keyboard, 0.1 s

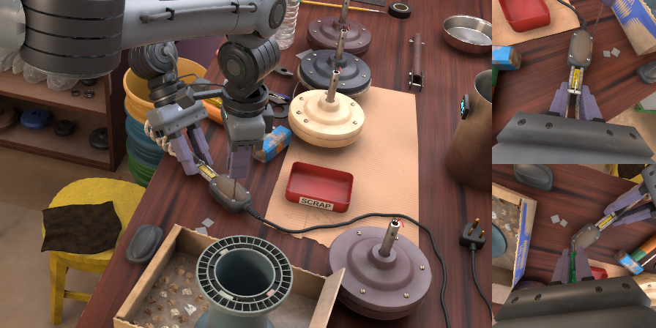R 48 673 750, 0 100 0, -20 0 98, 13. L -18 761 847, 44 77 -47, -73 0 -68, 25. Camera 782, 6 66 75, 100 -9 0

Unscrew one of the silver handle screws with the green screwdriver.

R> f3 q2 x12 L> x25
